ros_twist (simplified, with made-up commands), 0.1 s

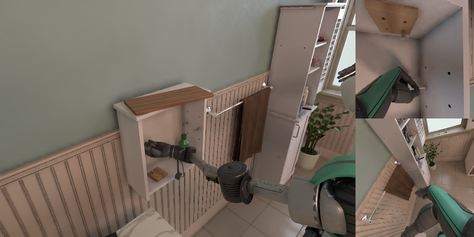R 245 -481 431, 74 36 -57, 11 -90 -41, 96, tips 15 -12 123, 21 106 124, 4 106 125, -13 107 122, -28 104 102. L 743 271 170, 39 73 56, -82 0 58, 0, tips 16 -45 124, 16 -56 126, 6 -44 66, -10 -42 58, -22 -41 53. Camera 48 684 704, 66 -61 -45, -68 -73 -2

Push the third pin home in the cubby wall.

right_twist: {linear: {x: 0.001, y: -0.002, z: 0.000}, angular: {x: 0.00, y: 0.00, z: 0.01}}
right_gripper: {position: 0.096}
right_thumb: {thumb_x: 0.000, thumb_y: 0.000, thumb_z: 0.000}
right_index: {index_x: 0.000, index_y: 0.000, index_z: 0.000}
right_middle: {middle_x: 0.000, middle_y: 0.000, middle_z: 0.000}
right_ring: {ring_x: 0.000, ring_y: 0.000, ring_z: 0.000}
right_little: {little_x: 0.000, little_y: 0.000, little_z: 0.000}
left_twist: {linear: {x: 0.000, y: -0.001, z: 0.000}, angular: {x: 0.00, y: 0.00, z: 0.01}}
left_gripper: {position: 0.000}
left_thumb: {thumb_x: 0.000, thumb_y: 0.000, thumb_z: 0.000}
left_index: {index_x: 0.000, index_y: 0.000, index_z: 0.000}
left_middle: {middle_x: 0.000, middle_y: 0.000, middle_z: 0.000}
left_ring: {ring_x: 0.001, ring_y: 0.012, ring_z: 0.015}
left_little: {little_x: 0.000, little_y: 0.000, little_z: 0.000}
